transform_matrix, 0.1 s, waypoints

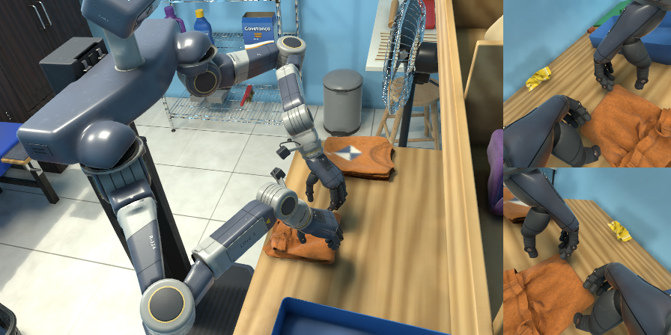R 455 -63 85, -17 10 -98, 87 47 -10, 45, tips 15 17 124, 21 77 126, 4 77 125, -13 78 122, -27 80 109. L 446 59 84, -15 -13 -98, -93 36 9, 45, tips 15 -17 125, 21 -77 126, 4 -77 125, -13 -77 122, -27 -79 109. Base. Camera 605 -729 922, -30 70 -65, 95 30 -12
right matrix: -0.455 0.875 -0.165 0.455 0.874 0.474 0.104 -0.063 0.170 -0.097 -0.981 0.085; gripper: 0.045; thumb: 0.015 0.017 0.124; index: 0.021 0.077 0.126; middle: 0.004 0.077 0.125; ring: -0.013 0.078 0.122; little: -0.027 0.080 0.109
left matrix: -0.342 -0.928 -0.146 0.446 -0.923 0.361 -0.131 0.059 0.175 0.090 -0.981 0.084; gripper: 0.045; thumb: 0.015 -0.017 0.125; index: 0.021 -0.077 0.126; middle: 0.004 -0.077 0.125; ring: -0.013 -0.077 0.122; little: -0.027 -0.079 0.109
base: 0.000 0.000 0.000

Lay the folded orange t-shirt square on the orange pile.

right matrix: -0.406 0.894 -0.191 0.482 0.889 0.435 0.146 -0.055 0.213 -0.110 -0.971 0.068; ring: -0.012 0.078 0.122; little: -0.028 0.080 0.109
left matrix: -0.293 -0.941 -0.172 0.474 -0.931 0.321 -0.172 0.056 0.217 0.109 -0.970 0.068; index: 0.021 -0.078 0.126
base: 0.000 0.001 0.000
